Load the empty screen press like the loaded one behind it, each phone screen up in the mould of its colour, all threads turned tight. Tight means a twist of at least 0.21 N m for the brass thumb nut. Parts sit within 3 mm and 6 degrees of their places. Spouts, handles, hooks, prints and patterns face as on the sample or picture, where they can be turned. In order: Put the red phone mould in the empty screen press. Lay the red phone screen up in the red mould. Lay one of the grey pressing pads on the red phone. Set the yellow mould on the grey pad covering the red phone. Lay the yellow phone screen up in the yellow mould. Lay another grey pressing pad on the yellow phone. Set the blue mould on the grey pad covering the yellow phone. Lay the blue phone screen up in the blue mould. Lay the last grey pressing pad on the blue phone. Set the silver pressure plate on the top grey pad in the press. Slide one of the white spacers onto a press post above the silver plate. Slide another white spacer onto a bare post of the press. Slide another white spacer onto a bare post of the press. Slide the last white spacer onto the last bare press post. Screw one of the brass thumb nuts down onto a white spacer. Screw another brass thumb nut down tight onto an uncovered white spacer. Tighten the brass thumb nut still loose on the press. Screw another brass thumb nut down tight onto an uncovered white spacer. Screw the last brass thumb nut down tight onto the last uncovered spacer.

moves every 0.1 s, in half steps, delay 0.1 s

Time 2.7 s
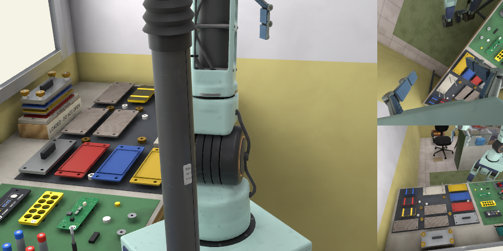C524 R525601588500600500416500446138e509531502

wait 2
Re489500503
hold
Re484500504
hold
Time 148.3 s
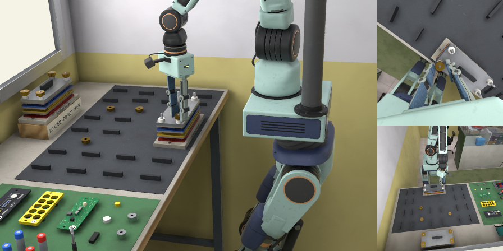C524 R485667644500600500430500572035e540531630

R500500500500392500500
R500500500500390500500
R500500500502390499500
R500500500502392499500
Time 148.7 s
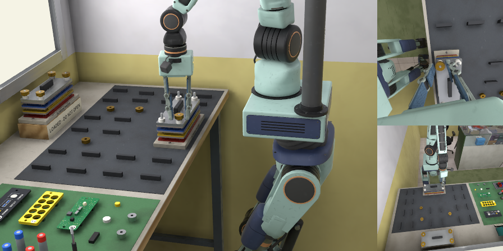C524 R485667644500600500400500496035e540530636

R500500500500390500500
R500500500500390500500
R500500500500392500500
R500500500500388500500
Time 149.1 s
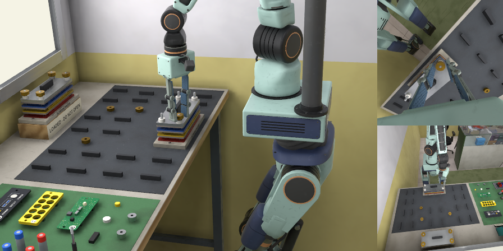C524 R485667644500600500435500424035e541530638

R500500500500392500500
R500500500502392499500
R500500500502388499500
R500500500500392500500
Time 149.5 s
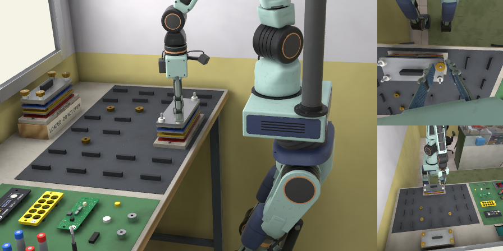C524 R485667644500600500514500401035e541529640

R500500500500392500500
R500500500502390499500
R500500500502390499500
R500500500500390500500
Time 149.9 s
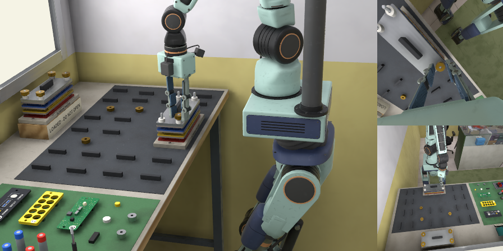C524 R485667644500600500582500443035e541529641

R500500500500392500500e501500497
R500500500500390500500
R499500498500388500500
R498500501500390500500
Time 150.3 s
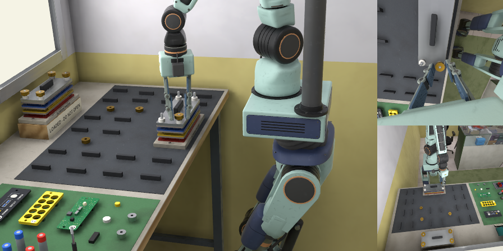C524 R485667644500600500599500513035e541529642

R500500500502392499500
R500500500502390499500
R500500500500396500500
R500500500500430500500
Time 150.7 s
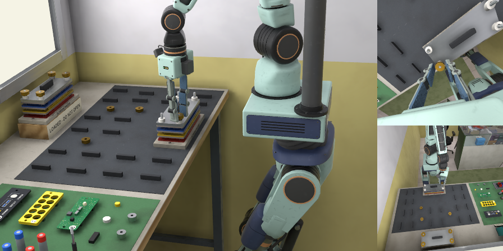C524 R484667644500600500549500587035e540529642

R500498500500468500500
R500500500500484500500
R501502502500488500500e499500514
R502500499500490500500e500500523
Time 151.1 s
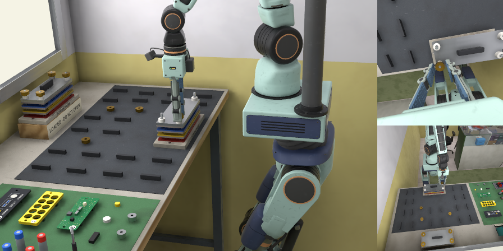C524 R484667644500600500515500599035e540529643

R500498500500488500500e501500525
R500500500500488500500
R500502500500488500500e498500520
R499500498500488500482
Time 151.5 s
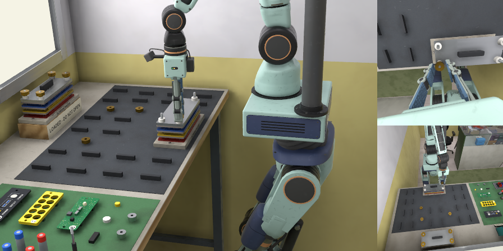C524 R485667644500600500507500600035e540529647

R498498501498492501500e502500518
R499498498e503500512
R500500500500498500500
hold
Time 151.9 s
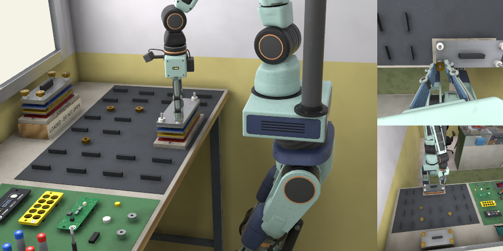C524 R484667644500600500501500600027e540529650

hold
hold
hold
R500500500500526500500
R500500500500554500500
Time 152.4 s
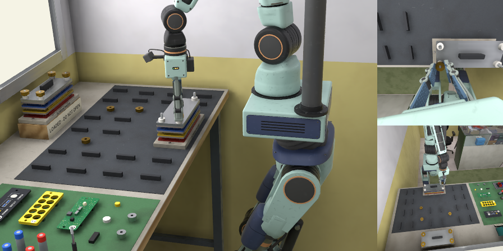C524 R484667644500600500502500600026e540529651

R500500500498580501500
R500500500498598501500
R500498500500608500500
R500498500500610500500
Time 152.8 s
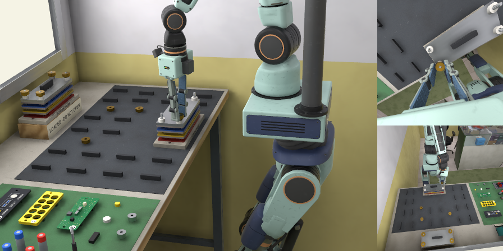C524 R484667644500600500562500579026e540529650

R500498500498610501500
R500498500498608501500
R500498500500610500500
R500498500500610500500
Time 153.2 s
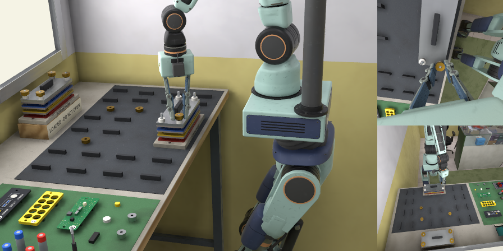C524 R484667644500600500600500507026e540529649

R500498500500610500500
R500498500500608500500
R499498498498610501500
R499498498498608501500
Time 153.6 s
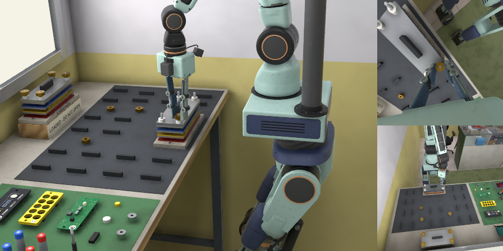C524 R485667644500600500572500431026e540529648

R500498500500610500500
R500498500500612500500
R500498500500610500500
R500498500500608500500
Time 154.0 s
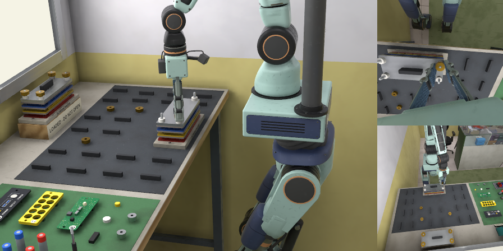C524 R485667644500600500507500400026e540529648

R500498500500608500500
R498498501501610502500
R498498501501610502500
R498498501498608501500
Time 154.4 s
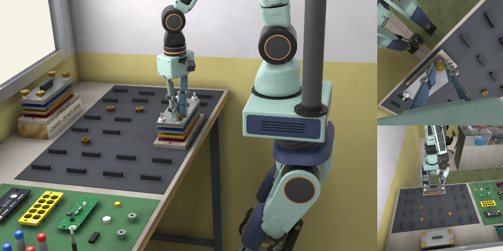C524 R485667644500600500424500435026e540529647

R500498500498610501500
R500498500501608502500
R500496500501608502500
R500496500500612500500
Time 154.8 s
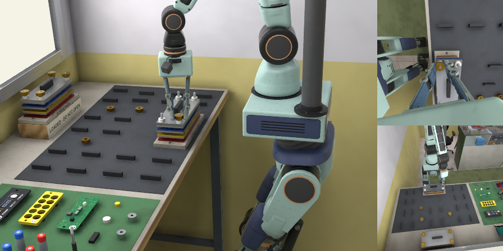C524 R484667644500600500401500511026e540529647

R500496500498612501500
R500496500500610500500
R500496500500610500500
R500496500500604500500
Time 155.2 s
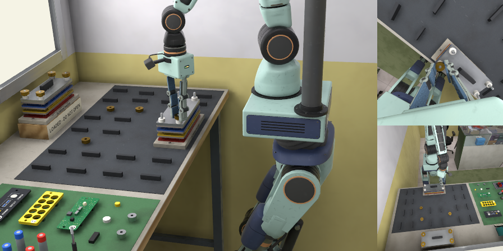C524 R484668644500600500442500581026e540529646

R500496500500572500500
R500496500500534500500
R502496499500516500500
R500496500500514500500e505500485
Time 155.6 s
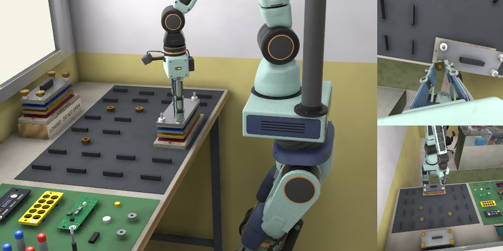C524 R484668644500600500484500599026e540529646

R502498499500512500500
R502496499500512500500e504500476
R502498499500514500500
R502498499500514500500
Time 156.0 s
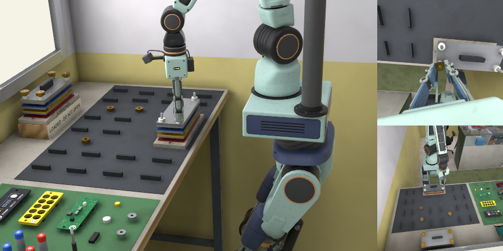C524 R484668644500600500493500600026e540529642

R500496500500510500510e504502476
R500496500500502500509e504500483
R500496500500488500500
R501498502500464500500
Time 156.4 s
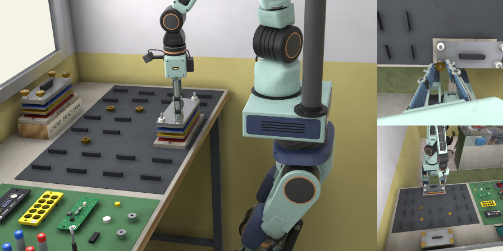C524 R484667644500600500497500600035e540530638

R501502502500436500500
R502502499500410500500
R500500500500398500500
R500500500500390500500
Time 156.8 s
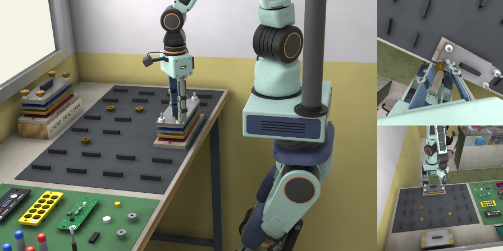C524 R484667644500600500446500584035e540529639

R500500500500390500500
R500500500500392500500
R500500500500392500500
R500500500500388500500
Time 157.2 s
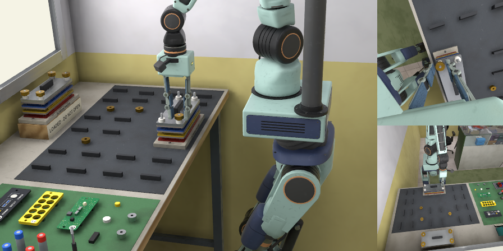C524 R484667644500600500402500517035e540529641

R500500500500390500500
R500500500500390500500
R500500500500388500500
R500498500500392500500
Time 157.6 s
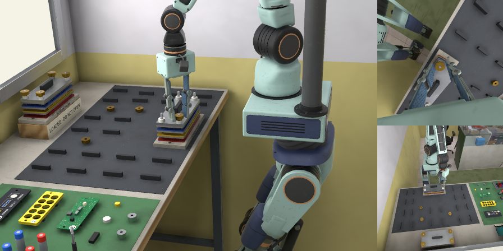C524 R484667644500600500421500438035e540529642

R500498500500390500500
R500500500500390500500
R500500500500388500500
R500500500501390502500
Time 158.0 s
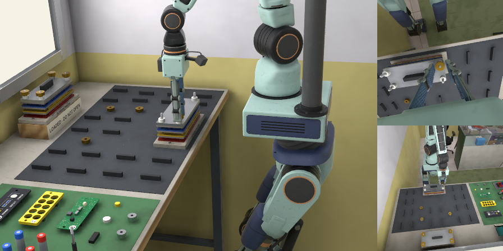C524 R484667644500600499493499400035e541529643

R500500500501392502500
R500500500502390499500
R500500500502390499500
R500500500500390500500
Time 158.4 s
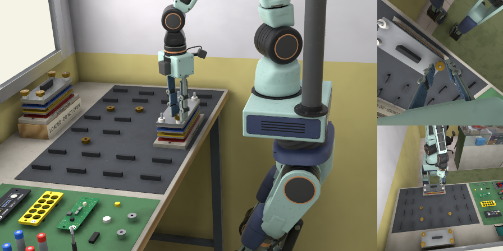C524 R484667644500600500569500428035e541529643

R500500500500390500500
R500500500500390500500
R500500500500390500500
R500500500500388500500
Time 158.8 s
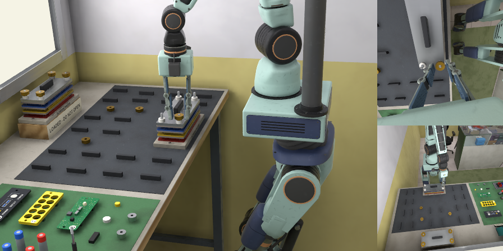C524 R484667644500600500600500502035e541529644

R500500500502398499500
R500500500502418499500
R500500500500446500482
R501502502500472500500
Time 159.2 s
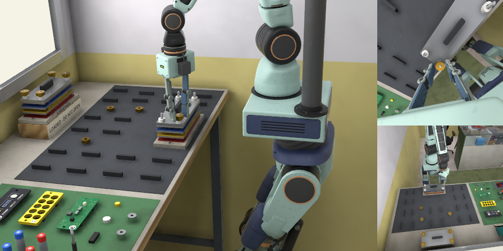C524 R484667644500600500576500565035e540529645

R500502500500490500500
R500502500
hold
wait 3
R500502500500518500500
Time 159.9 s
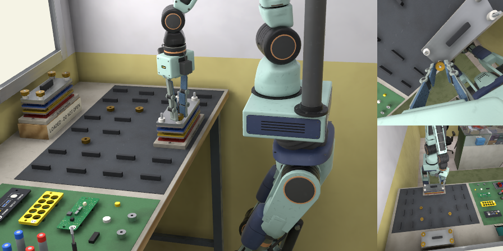C524 R484667644500600500570500571026e540529645

R500502500500542500500
R500502500498572501500
R500502500498596501500
R500502500500608500500e498500489
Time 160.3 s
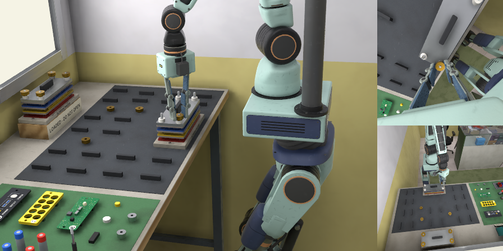C524 R484667644500600500592500539026e540529645

R500502500500608500500
R500502500500608500500
R500502500500610500500
R500502500500608500500
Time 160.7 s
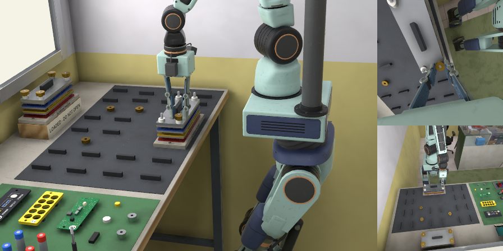C524 R484667644500600500591500459026e540529643

R500502500500606500500
R500502500500608500500
R500502500500608500500
R500502500500610500500
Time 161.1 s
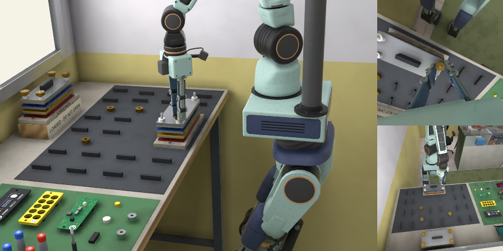C524 R484667644500600500534500406026e540529643

R500502500498610501500
R500500500498606501500
R500500500500608500500
R500500500500608500500
